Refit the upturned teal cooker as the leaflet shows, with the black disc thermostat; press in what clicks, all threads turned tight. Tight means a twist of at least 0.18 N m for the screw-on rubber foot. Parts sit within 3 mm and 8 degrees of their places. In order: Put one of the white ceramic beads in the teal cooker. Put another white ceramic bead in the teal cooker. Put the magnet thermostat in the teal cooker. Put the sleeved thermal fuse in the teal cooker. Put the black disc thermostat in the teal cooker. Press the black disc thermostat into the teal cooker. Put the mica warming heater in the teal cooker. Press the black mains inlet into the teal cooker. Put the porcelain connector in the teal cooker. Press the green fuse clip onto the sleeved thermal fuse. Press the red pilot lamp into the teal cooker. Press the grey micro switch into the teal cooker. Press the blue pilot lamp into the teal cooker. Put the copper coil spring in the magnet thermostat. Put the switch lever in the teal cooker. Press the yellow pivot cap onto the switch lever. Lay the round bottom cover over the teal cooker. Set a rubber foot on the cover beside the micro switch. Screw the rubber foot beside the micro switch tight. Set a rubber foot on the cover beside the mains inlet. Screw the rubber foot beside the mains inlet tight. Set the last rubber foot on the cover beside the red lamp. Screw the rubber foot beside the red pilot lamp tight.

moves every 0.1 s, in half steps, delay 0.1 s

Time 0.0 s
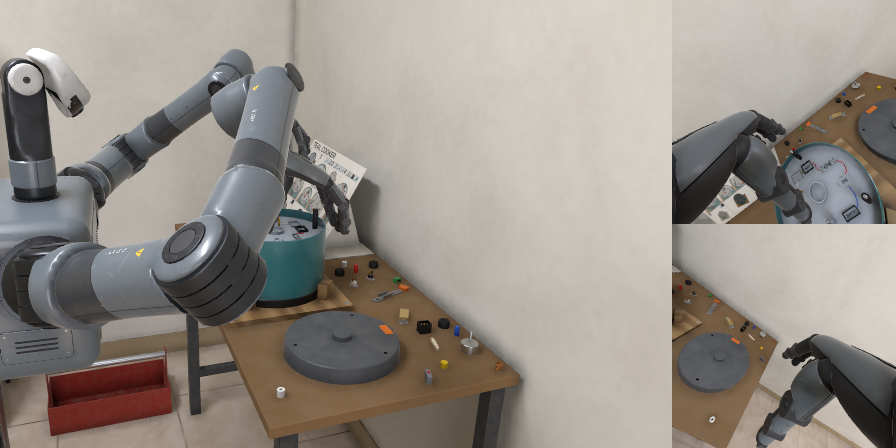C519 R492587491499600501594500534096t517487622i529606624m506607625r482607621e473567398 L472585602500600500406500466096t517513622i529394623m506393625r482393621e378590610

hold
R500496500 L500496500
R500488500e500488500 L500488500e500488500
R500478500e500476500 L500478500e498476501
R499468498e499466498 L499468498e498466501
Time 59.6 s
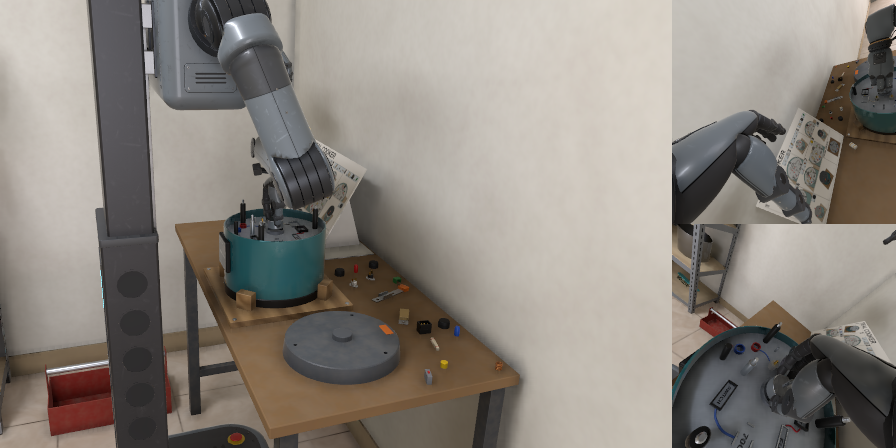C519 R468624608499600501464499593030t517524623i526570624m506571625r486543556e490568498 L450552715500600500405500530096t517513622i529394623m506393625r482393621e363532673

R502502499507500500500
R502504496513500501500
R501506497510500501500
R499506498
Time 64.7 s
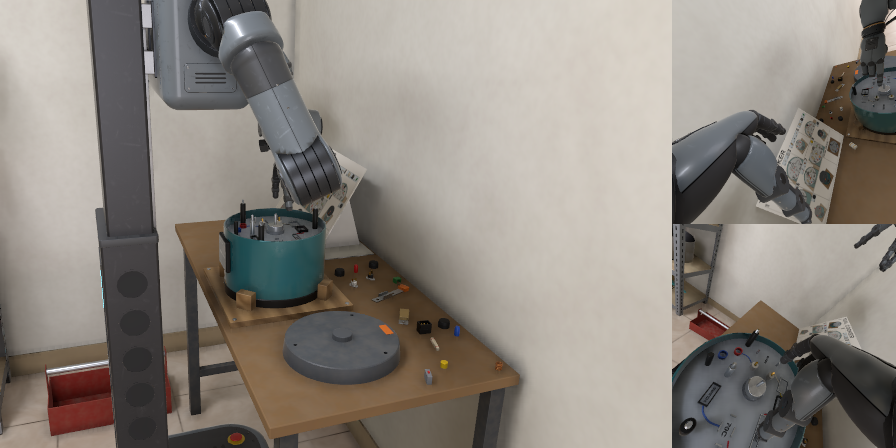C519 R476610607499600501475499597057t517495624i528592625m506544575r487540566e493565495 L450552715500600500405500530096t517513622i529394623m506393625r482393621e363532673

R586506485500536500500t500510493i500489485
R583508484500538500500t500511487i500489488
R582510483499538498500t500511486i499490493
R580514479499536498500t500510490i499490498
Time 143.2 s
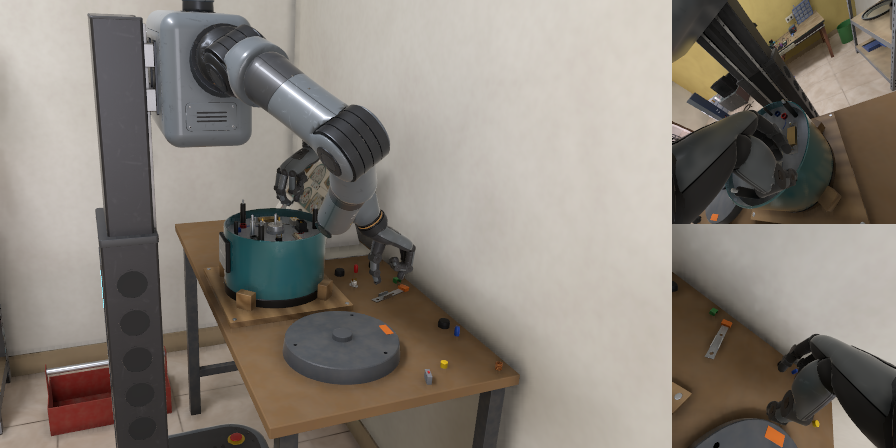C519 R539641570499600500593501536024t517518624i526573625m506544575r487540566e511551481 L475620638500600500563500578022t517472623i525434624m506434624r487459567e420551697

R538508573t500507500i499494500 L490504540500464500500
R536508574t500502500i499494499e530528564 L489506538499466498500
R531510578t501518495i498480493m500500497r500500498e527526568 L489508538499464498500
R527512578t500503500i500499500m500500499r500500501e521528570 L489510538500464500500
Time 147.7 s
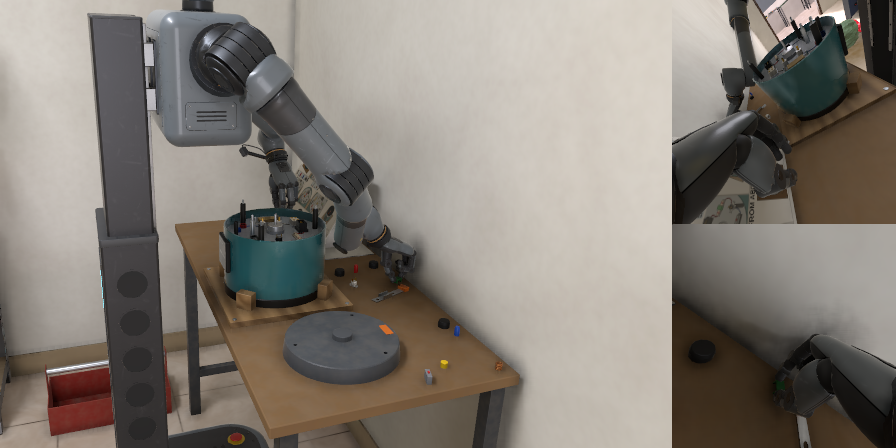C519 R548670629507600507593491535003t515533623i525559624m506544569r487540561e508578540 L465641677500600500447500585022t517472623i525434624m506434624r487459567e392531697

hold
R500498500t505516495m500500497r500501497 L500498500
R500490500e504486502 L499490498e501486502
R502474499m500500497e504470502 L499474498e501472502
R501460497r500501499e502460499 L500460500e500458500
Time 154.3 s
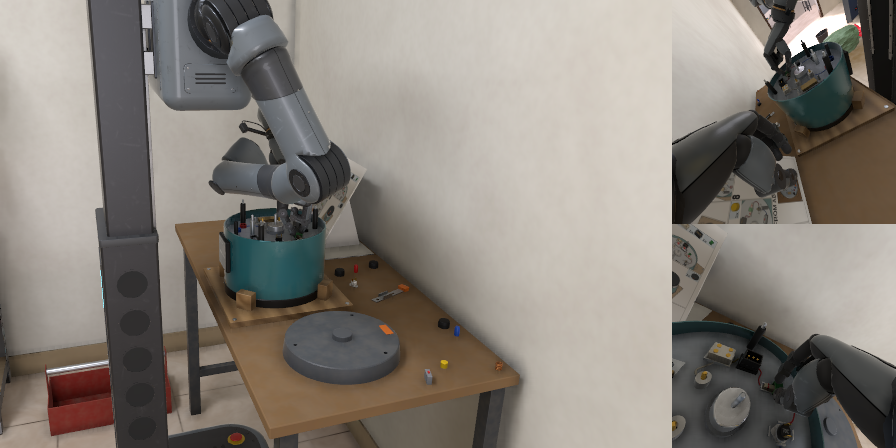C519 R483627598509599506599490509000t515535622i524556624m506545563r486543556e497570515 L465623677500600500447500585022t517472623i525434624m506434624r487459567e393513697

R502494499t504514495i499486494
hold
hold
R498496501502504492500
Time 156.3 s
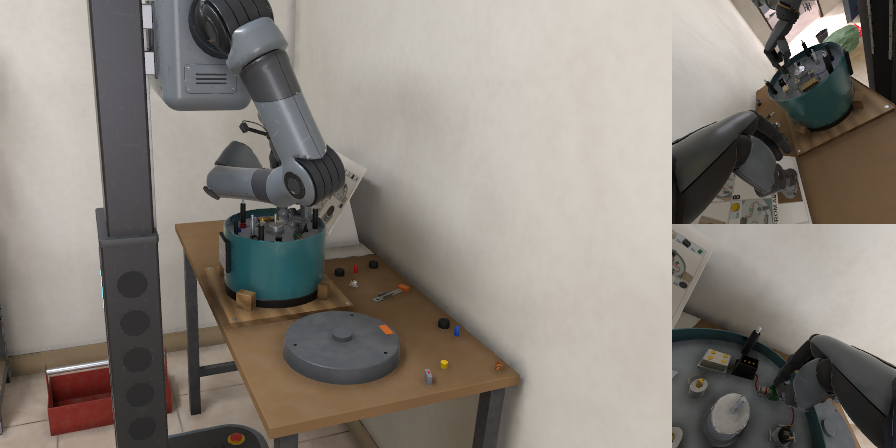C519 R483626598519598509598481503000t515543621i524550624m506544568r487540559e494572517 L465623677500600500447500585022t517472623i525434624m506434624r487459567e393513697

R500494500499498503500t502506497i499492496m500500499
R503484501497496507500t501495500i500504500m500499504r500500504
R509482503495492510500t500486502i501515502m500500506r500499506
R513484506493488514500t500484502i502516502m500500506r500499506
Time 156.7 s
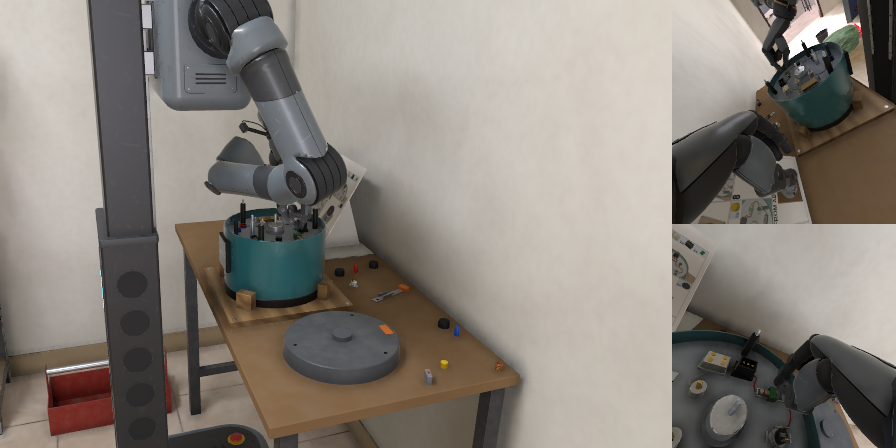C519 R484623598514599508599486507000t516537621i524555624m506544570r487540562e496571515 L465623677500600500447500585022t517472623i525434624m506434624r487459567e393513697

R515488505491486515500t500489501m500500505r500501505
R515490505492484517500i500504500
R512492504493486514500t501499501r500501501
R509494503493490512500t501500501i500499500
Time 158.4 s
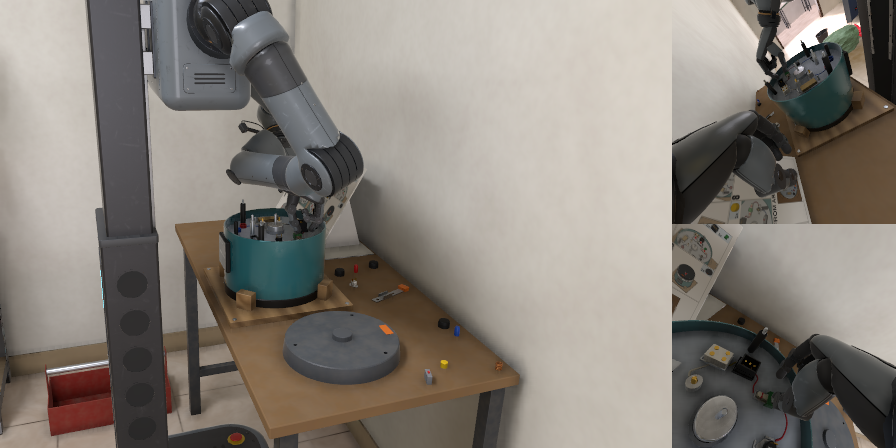C519 R487626599498600501598502520009t517529623i525564625m506544575r487540567e501567513 L465623677500600500447500585022t517472623i525434624m506434624r487459567e393513697

R478498493502508499500
R478504493502508499500
R487510494500506500500t499500500
R496512498
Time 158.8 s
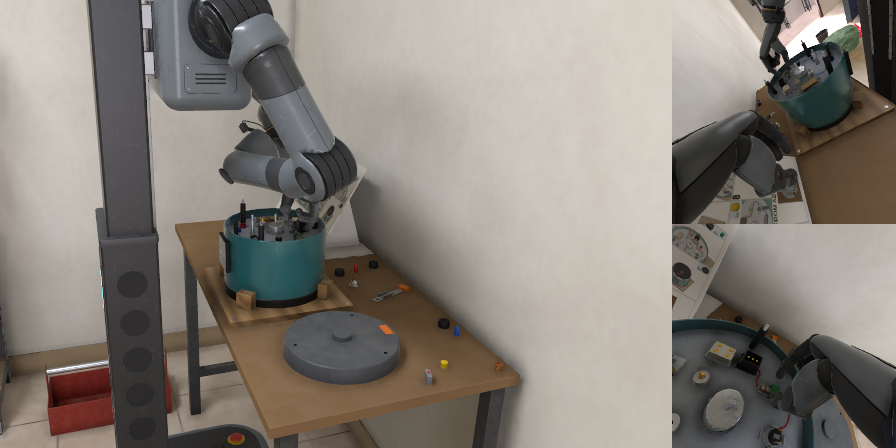C519 R483626598498600501599501515009t518528624i525564625m506544575r487540567e498569513 L465623677500600500447500585022t517472623i525434624m506434624r487459567e393513697

R500512500
R500510500
hold
hold
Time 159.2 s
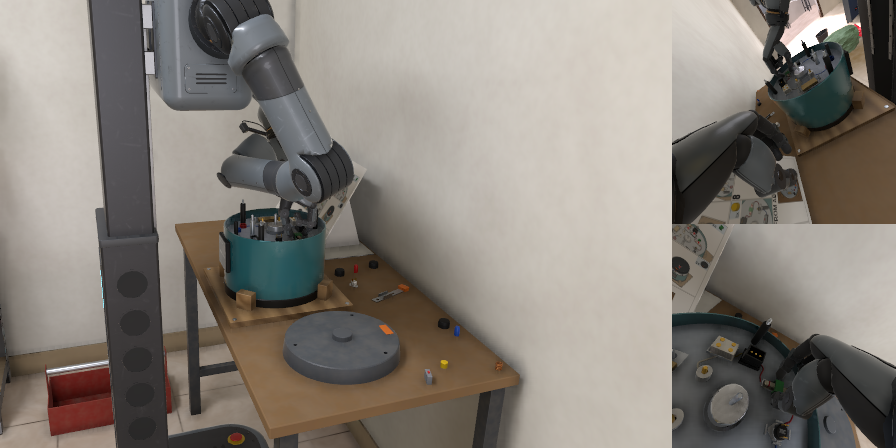C519 R483629598498600501599501514009t517528624i525564625m506544575r487540567e498569513 L465623677500600500447500585022t517472623i525434624m506434624r487459567e393513697

Rt500505500i500497501
Rt500506500
Rt500506500i499495500
Rt500500499i499493499
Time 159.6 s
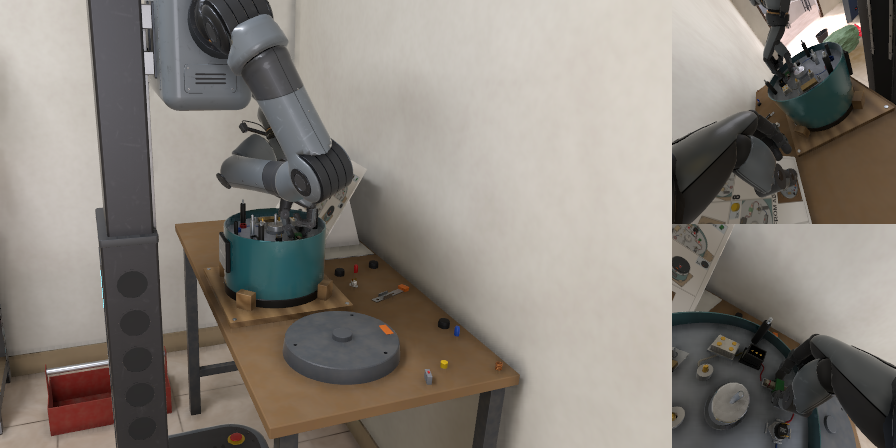C519 R483629598498600501599501514005t516531624i525562626m506544575r487540567e498569513 L465623677500600500447500585022t517472623i525434624m506434624r487459567e393513697

Rt501504499i500496499
Rt501511497i499491497m500500498r500500499
Rt502516496i499487495m500500497r500500497
Rt501512497i499490497m500500497
Rt502511497m500500497r500500497
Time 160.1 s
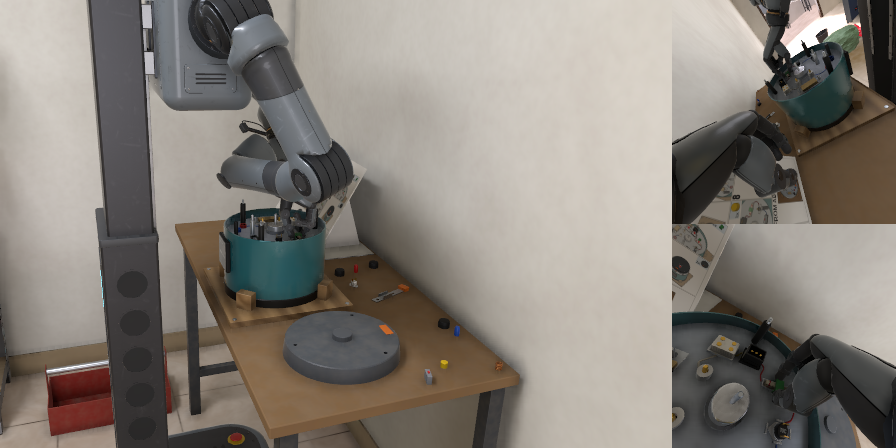C519 R483629598498600501599501514003t516532624i525560625m506544573r487541565e498569513 L465623677500600500447500585022t517472623i525434624m506434624r487459567e393513697

R500496500m500500497r500500497
Ri499490496m500500497r500500497
R500496500m500500497r500500497
Rt502513496i499488495m500500497r500500497
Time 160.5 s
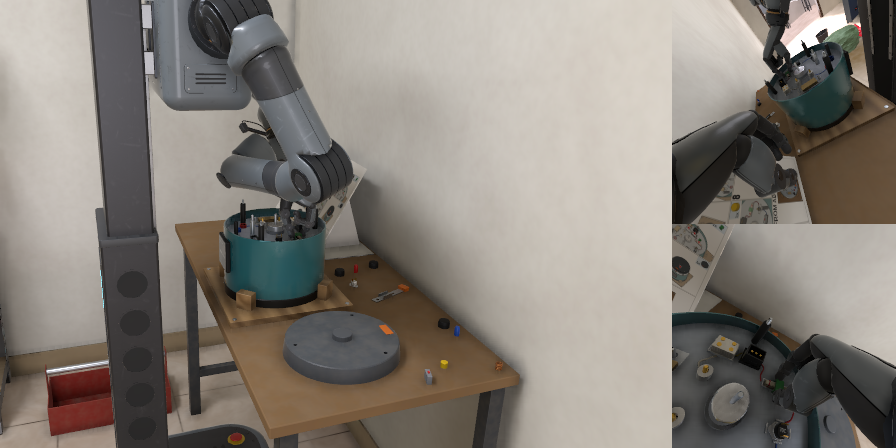C519 R483628598498600501599501514003t516532624i525560625m506544569r487541561e497569513 L465623677500600500447500585022t517472623i525434624m506434624r487459567e393513697

Rt503515496i499486495m500500497
Rt503517495i499485494m500500497r500501498
Rt502511497i499490497m500500499
Rt500502499i500498499m500500501r500500501
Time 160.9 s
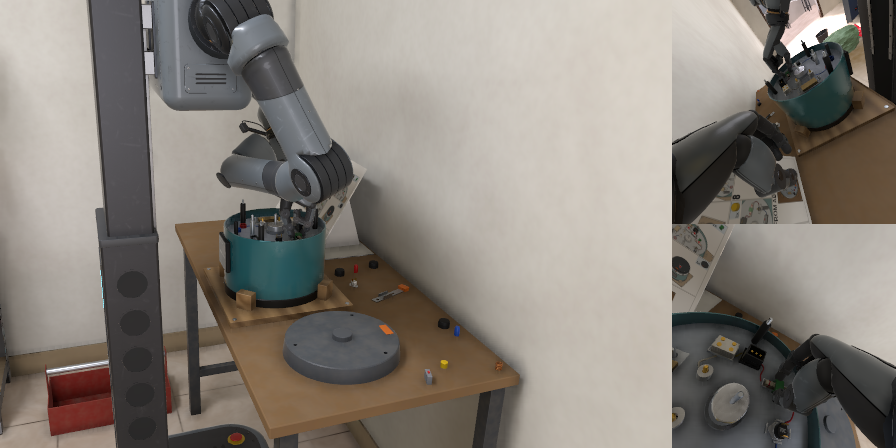C519 R483628598498600501599501514003t516533624i525560625m506544565r487541558e497569513 L465623677500600500447500585022t517472623i525434624m506434624r487459567e393513697

Rt500499500i500501500m500500502
Rt500498500i500501500
Rt500498500i500502500
Rt500498500i500502500
Rt500498500i500503500
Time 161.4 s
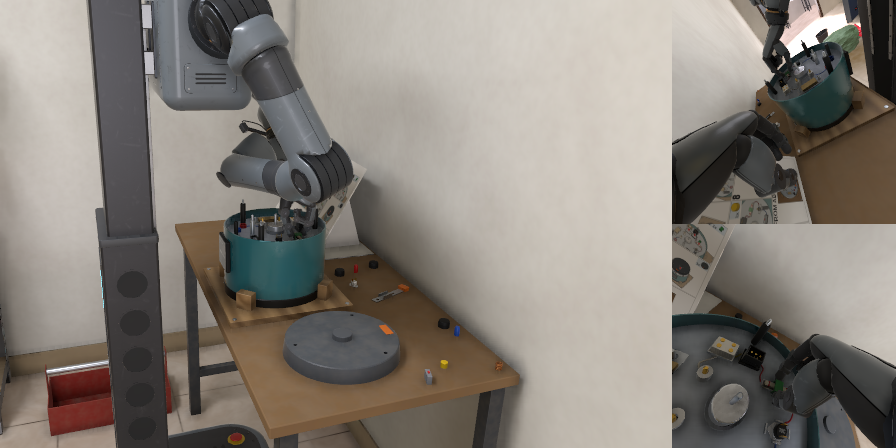C519 R483628598498600501599501514007t516529624i525563625m506544567r487541559e498569513 L465623677500600500447500585022t517472623i525434624m506434624r487459567e393513697

Rt501498500i500502500m500500503r500499503
Rt501499500m500500505r500499505
Rm500500506r500500505
R500496500i500499500r500500504
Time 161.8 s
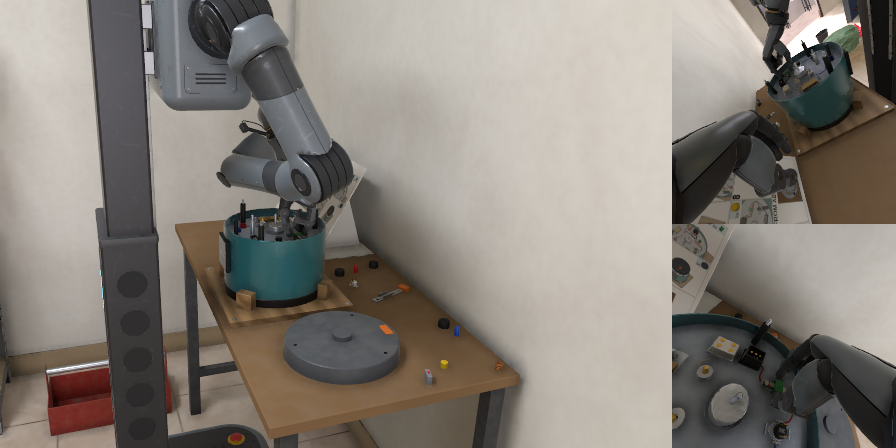C519 R483628598498600501599501514010t516528624i525565625m506544572r487540564e498569513 L465623677500600500447500585022t517472623i525434624m506434624r487459567e393513697

R500482500m500500503e508496502
R500470500r500500502e511494502
R500464500
R500468500
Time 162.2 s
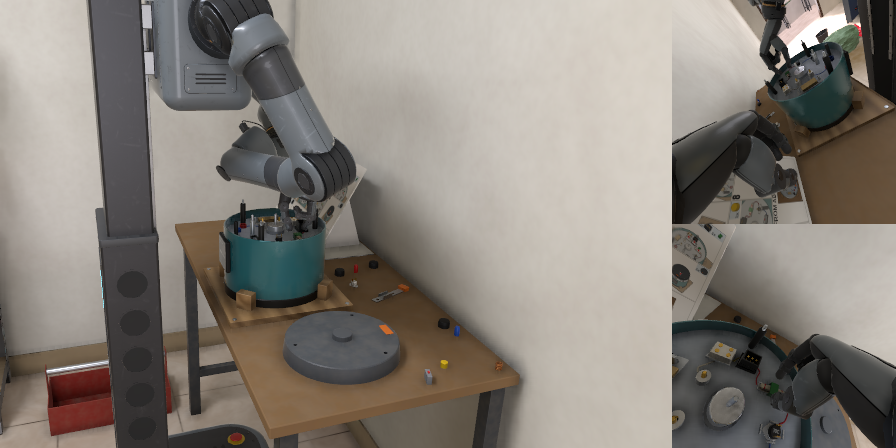C519 R483622598498600501599501514009t516528624i525564625m506543575r487540567e499568514 L465623677500600500447500585022t517472623i525434624m506434624r487459567e393513697

R499482498
hold
R500500500
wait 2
R498500501e472514487
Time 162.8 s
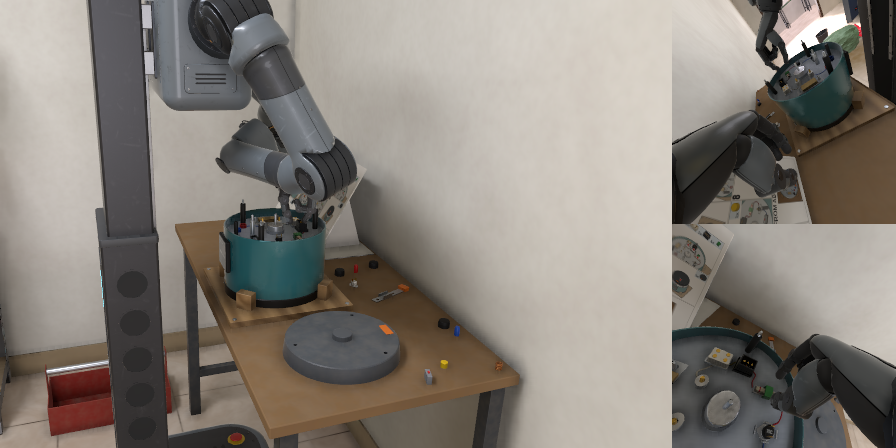C519 R483620598498600501599501514009t516528624i525564625m506543575r487540567e499568513 L465623677500600500447500585022t517472623i525434624m506434624r487459567e393513697

Re446526475
R497498499e438526474
R498498501e437524476
Re435522480
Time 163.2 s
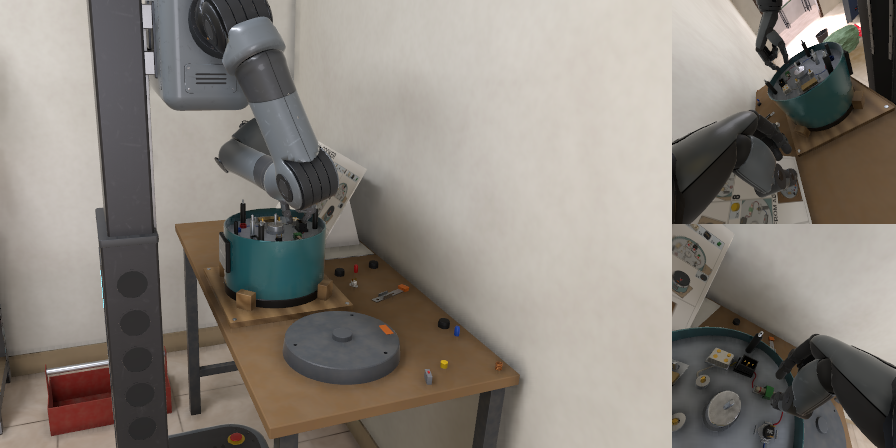C519 R483620598498600501599502514009t516528624i525564625m506543575r487540567e486574508 L465623677500600500447500585022t517472623i525434624m506434624r487459567e393513697

Re445516485
hold
hold
hold
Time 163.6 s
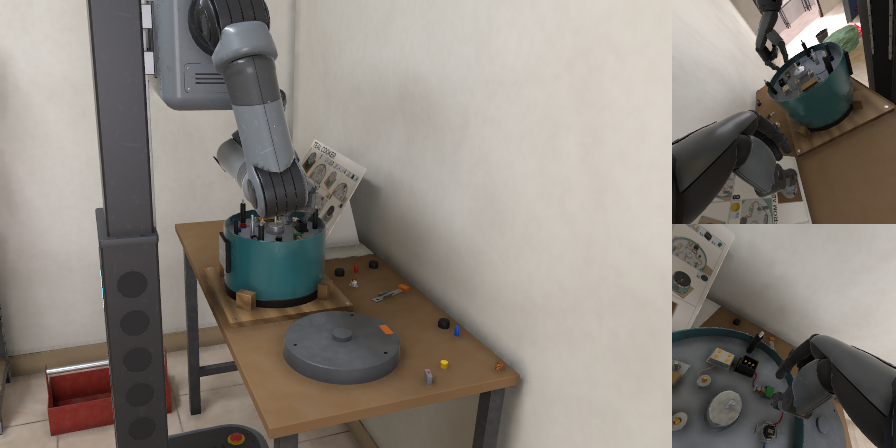C519 R483620598498600501599501514009t516528624i525564625m506543575r487540567e479576507 L465623677500600500447500585022t517472623i525434624m506434624r487459567e393513697

R506490506500492500500
R511480514500484500500
R519474521500476500500
R523474528500472500500
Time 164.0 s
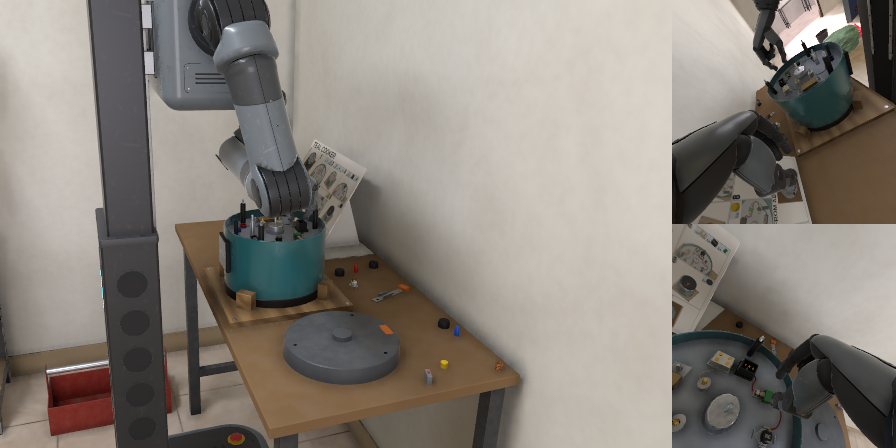C519 R485617600499600501598501522009t516528624i525564625m506543575r487540567e483574507 L465623677500600500447500585022t517472623i525434624m506434624r487459567e393513697

R528476532500468500500
R531480533500464500500
R531484533500464500500
R528488532501466502500
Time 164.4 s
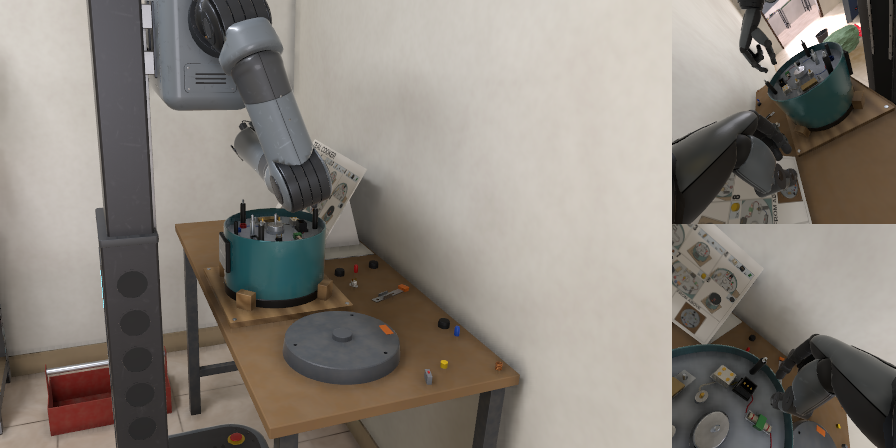C519 R490613606499600500590501543009t516528624i525564625m506543575r487540567e490572508 L465623677500600500447500585022t517472623i525434624m506434624r487459567e393513697

R528494532501466502500e547474503
R529500534502464499500e547472506
R531506533502464499500e542472506
R531510533501464502500
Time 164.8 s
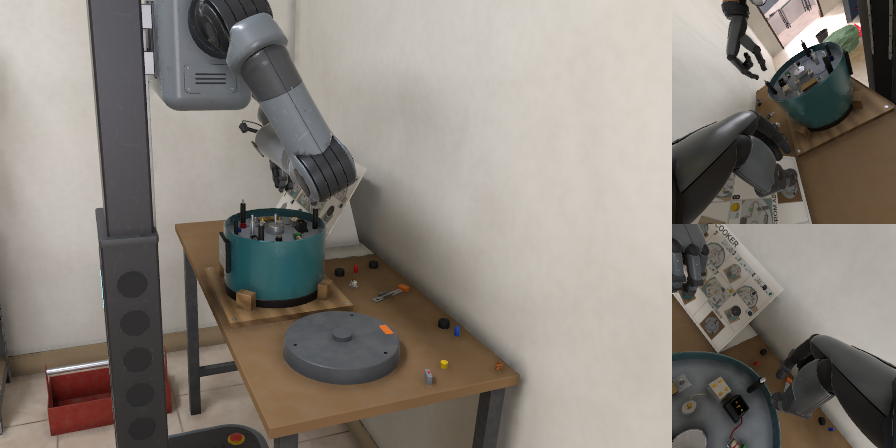C519 R497611615499600501573500568009t516528624i525564625m506543575r487540567e502565510 L465623677500600500447500585022t517472623i525434624m506434624r487459567e393513697

R531514533500464500500
R530514531500466500500
R530516531501466502500
R531518533503466501500
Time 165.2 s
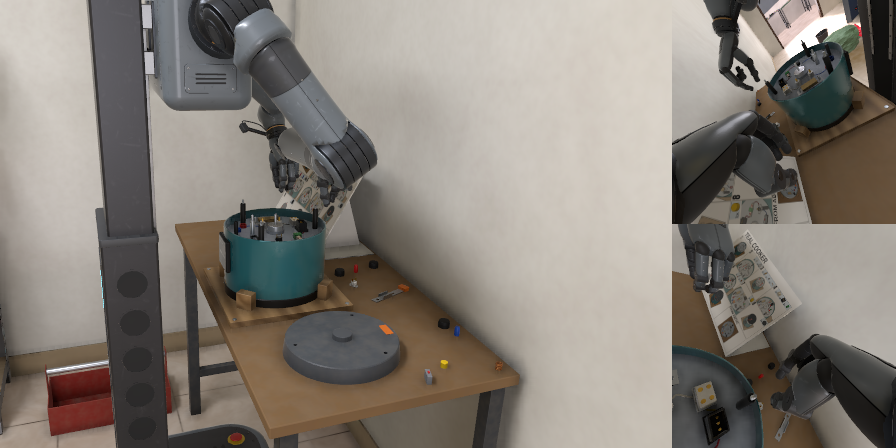C519 R503614621498600500554501584009t516528624i525564625m506543575r487540567e508561512 L465623677500600500447500585022t517472623i525434624m506434624r487459567e393513697

R531520533502464499500
R531522533500464500500
R531524533500466500500e537464535
R531526533500466500500
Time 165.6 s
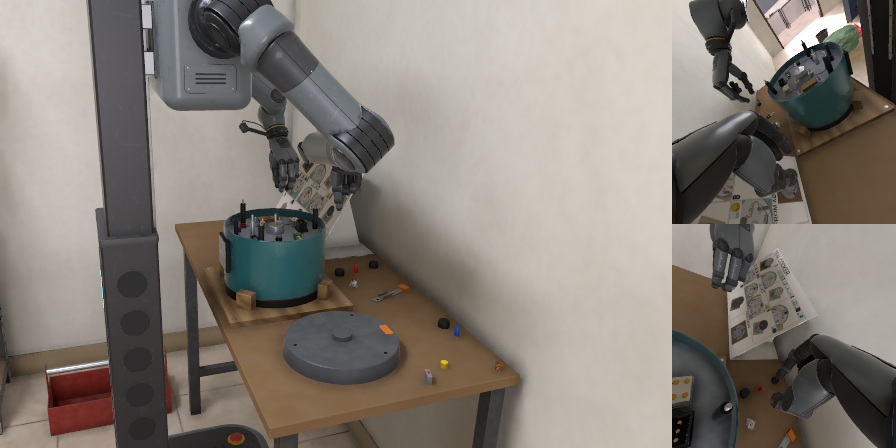C519 R510619629498600500526500596009t517528624i525564625m506543575r487540567e518552520 L465623677500600500447500585022t517472623i525434624m506434624r487459567e393513697

R531528533501466502500
R530530531501466502500
R532534531500464500500
R532538531500464500500
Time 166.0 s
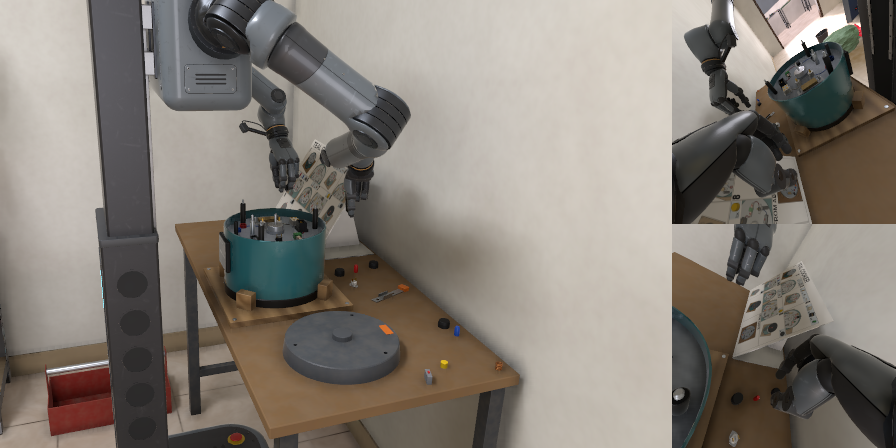C519 R517626637498600500499500600009t517528624i525564625m506543575r487540567e524543532 L465623677500600500447500585022t517472623i525434624m506434624r487459567e393513697

R531542530500468500500
R529542526502472499500e496470579
R521538522502480499500e482502557
R510532512500486500500
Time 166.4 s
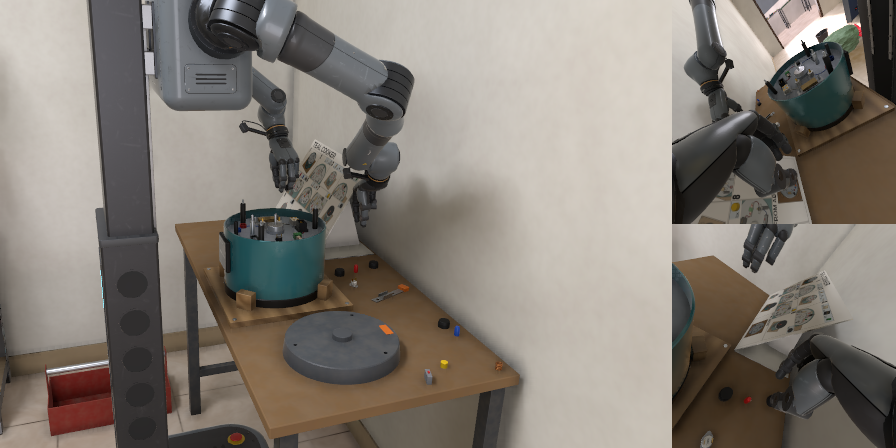C519 R522635643498600501478499597009t517528624i525564625m506543575r487540567e525537546 L465623677500600500447500585022t517472623i525434624m506434624r487459567e393513697

R502520503
R500506500
hold
hold
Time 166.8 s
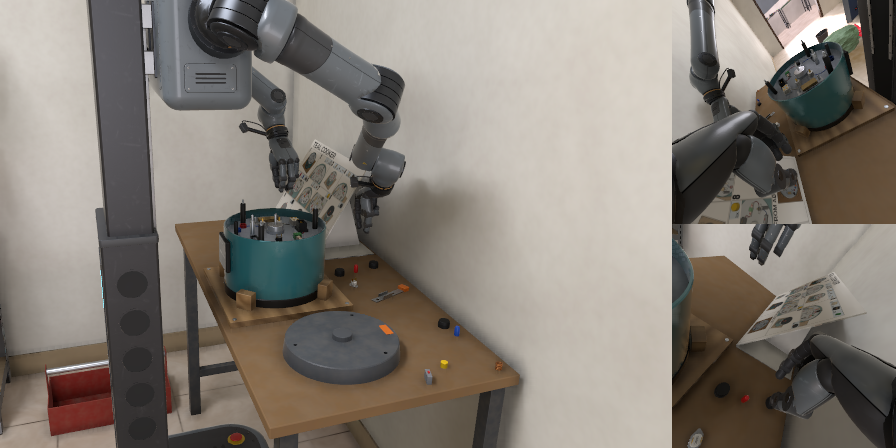C519 R524640645498600501472499596009t517528624i525564625m506543575r487540567e522540550 L465623677500600500447500585022t517472623i525434624m506434624r487459567e393513697

R500502500 L500502500
R500510500e500510500 L500510500e500510500
R500524500500498500500e500526500 L500524500e500526500
R500540500e498540501 L500540500e500540500
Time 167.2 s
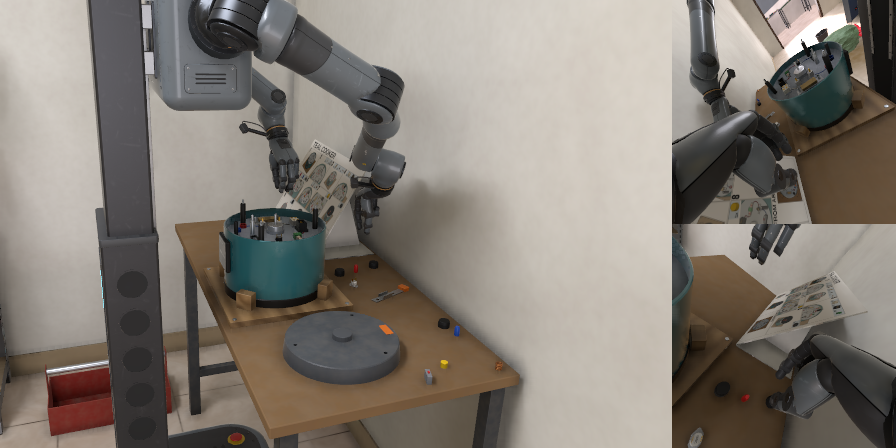C519 R524641645498600501472499596009t517528624i525564625m506543575r487540567e522543550 L465625677500600500447500585022t517472623i525434624m506434624r487459567e393516697

R500550500e497548502 L500550500e500548500
R500550500e497548502 L500550500e500550500
R500546500e498544501 L500546500e500546500
R500540500e502540499 L500538500e500540500
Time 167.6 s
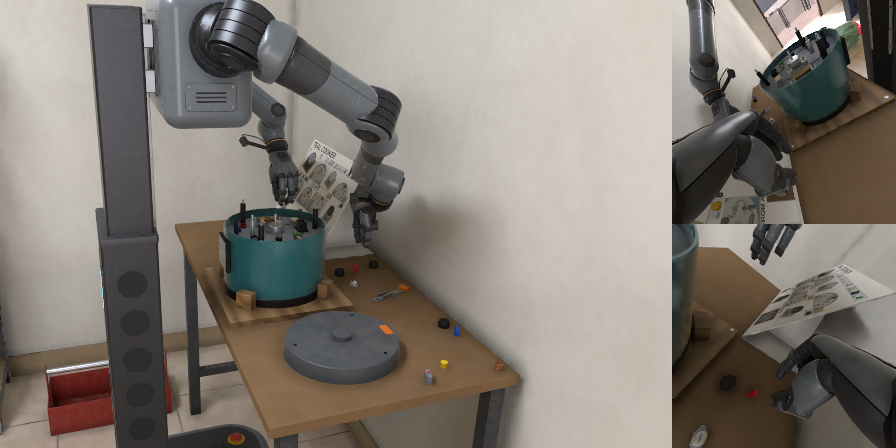C519 R524652645498600501471499596009t517528624i525564625m506543575r487540567e521553551 L465636677500600500447500585022t517472623i525434624m506434624r487459567e393527697

R500528500e507532496 L500528500e500528500
hold
hold
hold
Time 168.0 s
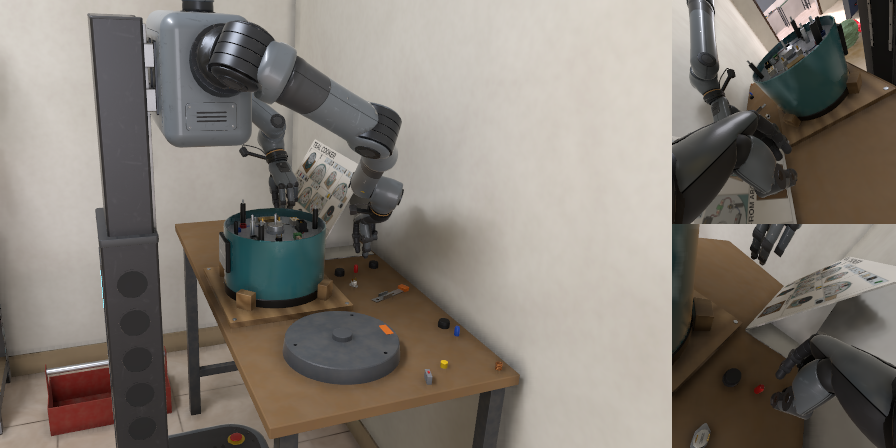C519 R524657645498600501471499596009t517528624i525564625m506543575r487540567e522557550 L465641677500600500447500585022t517472623i525434624m506434624r487459567e393530697

hold
hold
R494514499
R487528499
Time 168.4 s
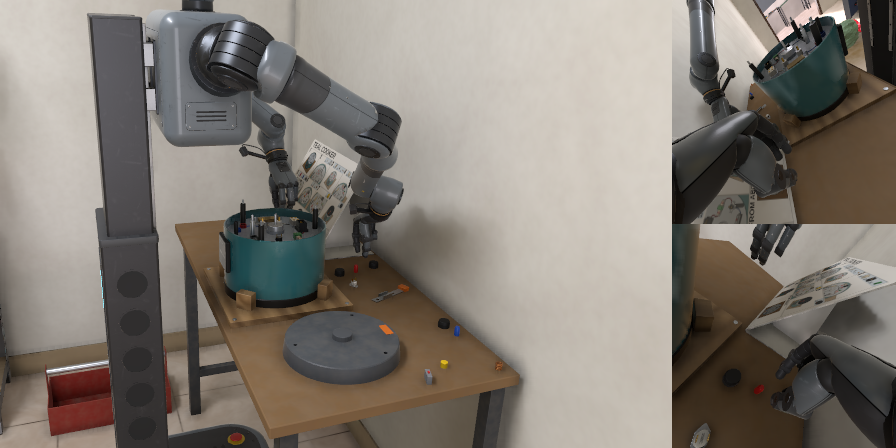C519 R524657645498600501471499596009t517528624i525564625m506543575r487540567e521558551 L465641677500600500447500585022t517472623i525434624m506434624r487459567e393530697

R483536499
R488536500
R491532501
R498526501
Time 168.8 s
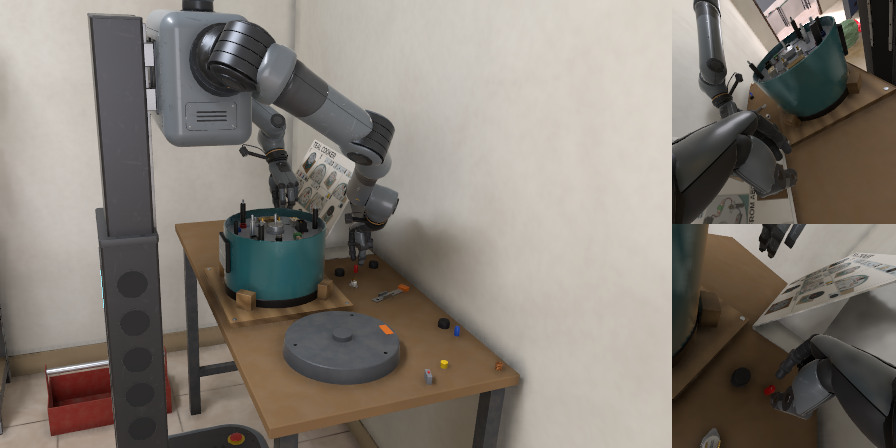C519 R521665644498600501471499596009t517528624i525564625m506543575r487540567e517563553 L465641677500600500447500585022t517472623i525434624m506434624r487459567e393530697

R500516500
R502508499
hold
hold
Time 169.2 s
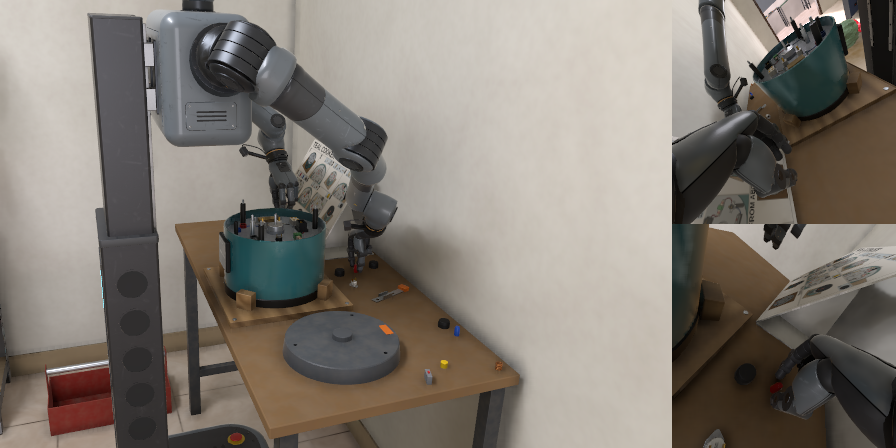C519 R521668644498600501471499596009t517528624i525564625m506543575r487540567e515565554 L465641677500600500447500585022t517472623i525434624m506434624r487459567e393530697

R500500500t500504500i499496500
Rt500506500i499494500
Rt500506500i499493500
Rt500506500i499493500
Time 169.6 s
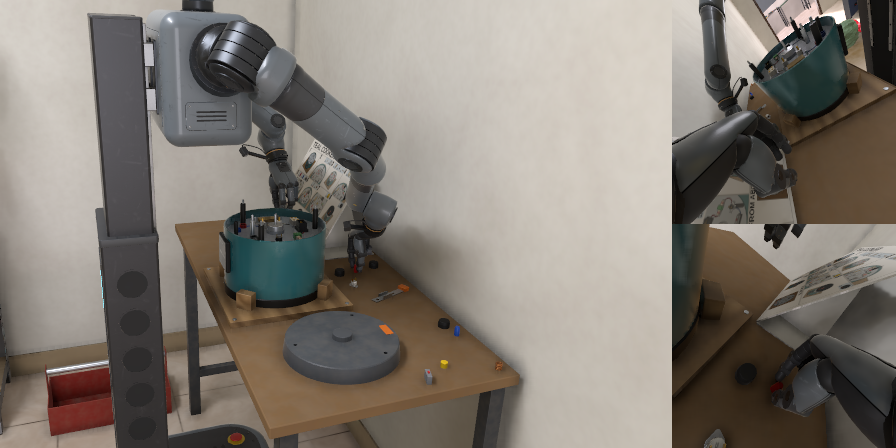C519 R521668644498600501471499596002t517533624i525559626m506543575r487540567e515565554 L465641677500600500447500585022t517472623i525434624m506434624r487459567e393530697

Rt500506500i499493500
Rt501506498i499493497m500500499r500500499
Rt502513495i499487494m500500497r500500497
Rt503518493i499483491
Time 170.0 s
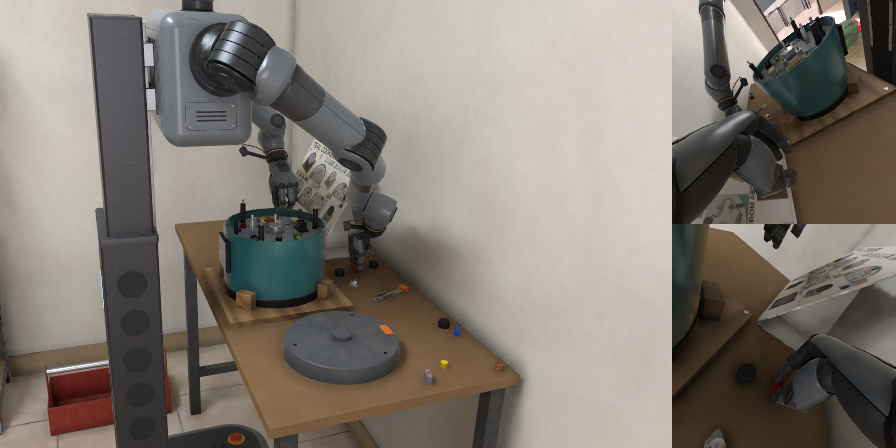C519 R521668644498600501471499596000t516534624i524556625m506544574r487540566e515565554 L465641677500600500447500585022t517472623i525434624m506434624r487459567e393530697

Rm500500497r500500497
Rt504517494i498482492m500500497r500500497
Rm500500497r500500497
Rm500500497r500500497
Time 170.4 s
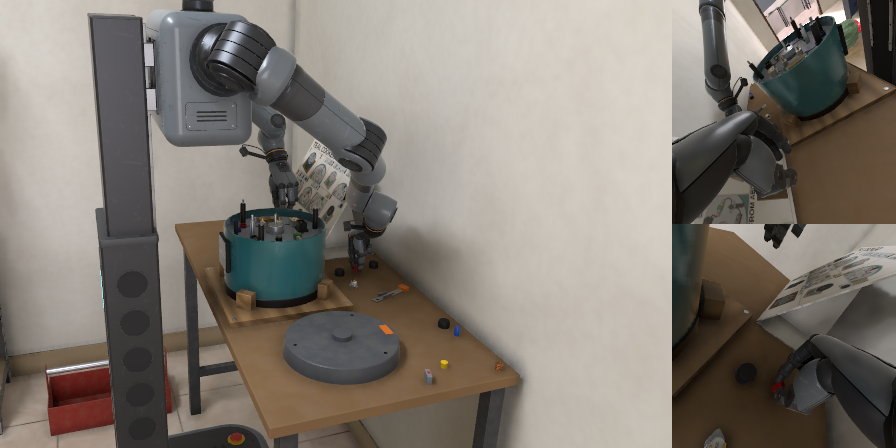C519 R521668644498600501471499596000t514536623i524556625m506544570r487540562e515565554 L465641677500600500447500585022t517472623i525434624m506434624r487459567e393530697

hold
R500496500t505517494m500500497r500501497
R500478500
R499456498t506517494m500500497r500501498e533464485
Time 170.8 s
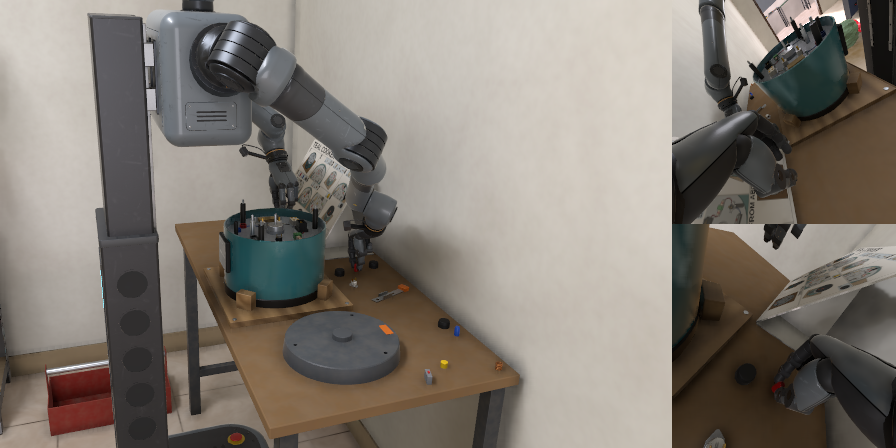C519 R521666645498600501471499596000t514536623i524556625m506544566r487541558e517564553 L465641677500600500447500585022t517472623i525434624m506434624r487459567e393530697

R492434495500496500500e545446478
R485416491500490500500e546440472
R471410485501480502500m500501499r500501499e540440469
R459412484499470503500
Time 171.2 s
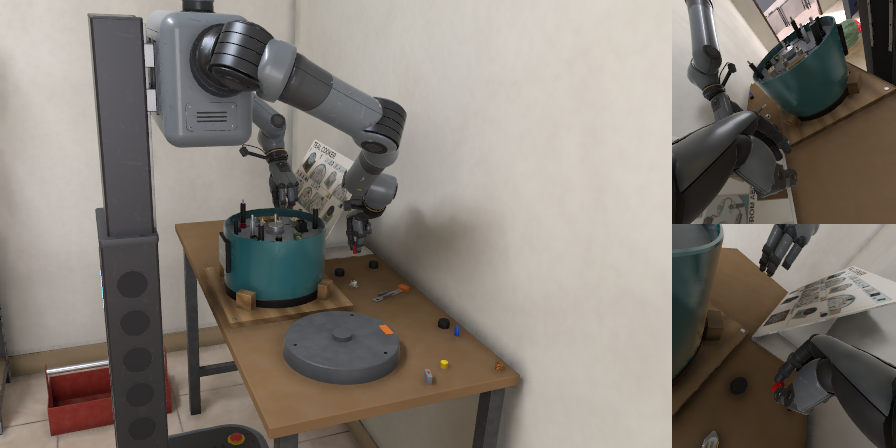C519 R517649643498600501463498593000t515536623i524556625m506544564r487542557e526551547 L465641677500600500447500585022t517472623i525434624m506434624r487459567e393530697

R452420481498466501500
R449428480498464501500
R449436480500462500500
R449442480501462502500
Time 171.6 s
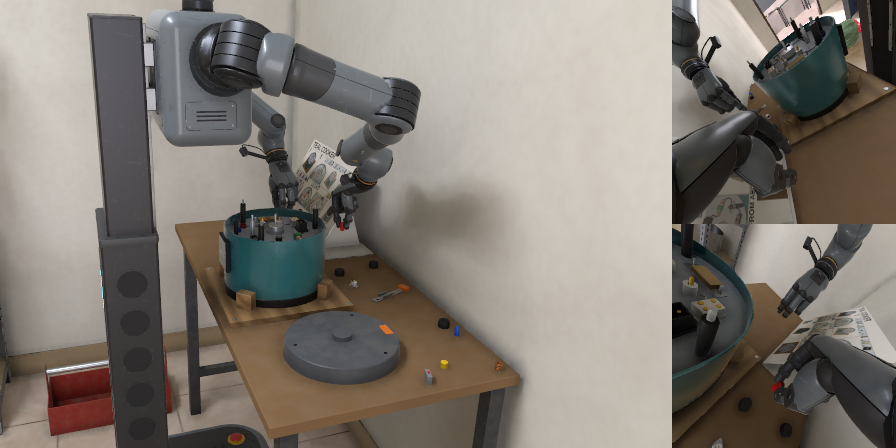C519 R507633639499600501440498580000t515536623i524556625m506545564r486542556e530542543 L465641677500600500447500585022t517472623i525434624m506434624r487459567e393530697

R449448480499464503500
R449452480498464501500e505480504
R449456480498462501500e504478507
R449460480498462501500e503482508
